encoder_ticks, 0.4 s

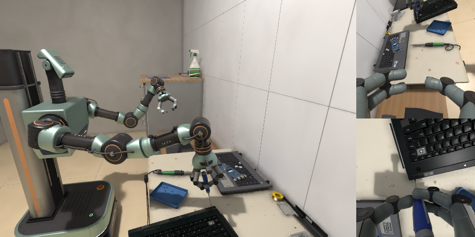R joints 78 20 34 4 -104 165, 695 -451 117, 14 -5 -99, -99 5 -14, 1, tips 0 -11 129, 12 3 130, -12 12 132. L joints 64 3 84 54 -115 27, 627 91 271, 25 -71 -66, -93 0 -36, 26, tips 0 22 130, 12 -21 131, -12 -21 131. Torso joints 243. Camera 486 -1007 575, 16 94 -30, 98 -17 -1
2935,2272,2435,2096,865,3930,1,0,-11,129,12,3,130,-12,12,132,2772,2082,3004,2663,738,2357,26,0,22,130,12,-21,131,-12,-21,131,243

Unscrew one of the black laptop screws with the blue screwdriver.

2927,2273,2436,2099,871,3930,0,0,3,120,12,2,131,-12,-12,110,2772,2081,3004,2663,737,2357,27,0,22,130,12,-21,131,-12,-21,131,243
